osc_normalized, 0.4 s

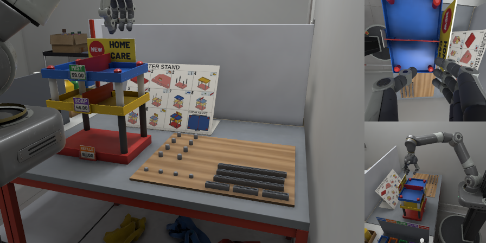R 628 38 446, 9 0 -100, 100 -1 9, 40, tips 0 -33 176, 30 30 178, 0 31 178, -30 31 178. Base. Camera -369 -525 491, 90 30 -33, 31 -95 -1

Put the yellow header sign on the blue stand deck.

done
